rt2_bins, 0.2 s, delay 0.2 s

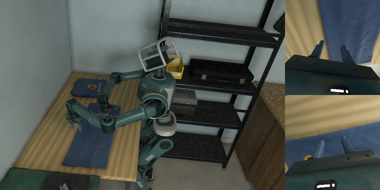R 333 107 899, -30 -1 -95, 1 100 -1, 53. L 552 229 919, -6 -4 -100, -93 37 4, 53. Base. Camera 151 1404 2025, -2 -83 -55, -99 -4 9

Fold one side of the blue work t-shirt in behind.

0 127 129 126 128 128 128 133 129 118 124 123 132 101 132 128 128 128
